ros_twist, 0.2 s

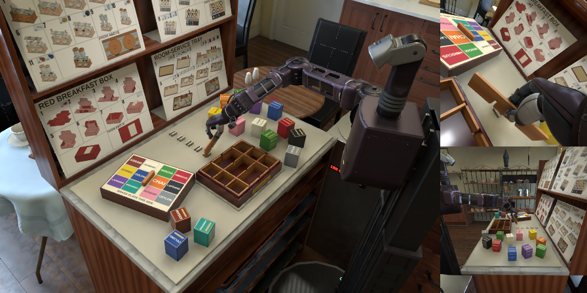R 577 -141 123, 0 -1 -100, 100 -9 0, 0, tips 13 32 104, 20 45 105, 6 45 105, -8 33 49, -18 34 44. Base. Camera 277 918 994, 19 -74 -64, -96 -28 3

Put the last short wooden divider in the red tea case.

twist: {linear: {x: -0.126, y: 0.057, z: 0.017}, angular: {x: 0.01, y: -0.02, z: 1.26}}
gripper: {position: 0.000}
thumb: {thumb_x: 0.000, thumb_y: 0.000, thumb_z: 0.000}
index: {index_x: 0.000, index_y: 0.000, index_z: 0.000}
middle: {middle_x: 0.000, middle_y: 0.000, middle_z: 0.000}
ring: {ring_x: 0.000, ring_y: 0.005, ring_z: -0.003}
little: {little_x: 0.000, little_y: 0.000, little_z: 0.000}
cmd_vel: {linear: {x: 0.000, y: 0.000}, angular: {z: 0.00}}
